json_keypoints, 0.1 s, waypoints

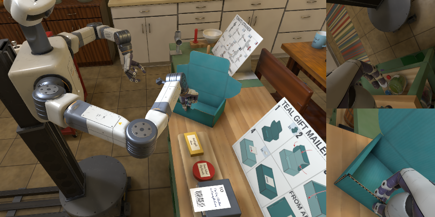R 606 -139 65, 1 -17 -99, 76 64 -10, 0, tips 16 40 124, 25 53 125, 7 53 124, -10 43 56, -22 42 51. L 438 138 124, 69 -32 -65, 72 35 60, 41, tips 15 -19 124, 24 -75 125, 6 -74 125, -10 -40 66, -21 -39 60. Base. Camera 294 -867 763, 19 72 -66, 96 -29 -4
{"right": {"points": [604.7, -118.9, 183.6, 598.5, -145.9, 66.4, 613.7, -133.0, 64.3], "thumb": [15.5, 40.3, 124.0], "index": [25.0, 52.5, 125.4], "middle": [7.4, 52.7, 124.4], "ring": [-10.0, 42.6, 56.0], "little": [-21.9, 42.2, 50.9]}, "left": {"points": [355.5, 176.3, 201.9, 460.1, 148.0, 142.1, 416.3, 127.0, 106.0], "thumb": [15.1, -18.7, 124.5], "index": [23.8, -74.6, 125.2], "middle": [5.8, -73.9, 125.4], "ring": [-9.7, -40.2, 66.0], "little": [-21.5, -39.4, 59.6]}, "base": [0.0, 0.0, 0.000]}

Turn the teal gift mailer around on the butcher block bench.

{"right": {"points": [604.6, -126.5, 183.5, 601.0, -154.2, 66.4, 615.3, -139.5, 64.3], "thumb": [18.9, 67.4, 111.1], "index": [20.1, 38.4, 118.8], "middle": [5.1, 42.6, 118.6], "ring": [-9.5, 41.4, 57.0], "little": [-21.0, 40.8, 52.0]}, "left": {"points": [356.1, 174.4, 202.0, 460.9, 147.8, 141.9, 417.4, 126.2, 106.0], "middle": [5.9, -73.9, 125.4], "ring": [-9.8, -40.2, 65.9], "little": [-21.4, -39.4, 59.5]}, "base": [-0.7, 0.1, -0.001]}
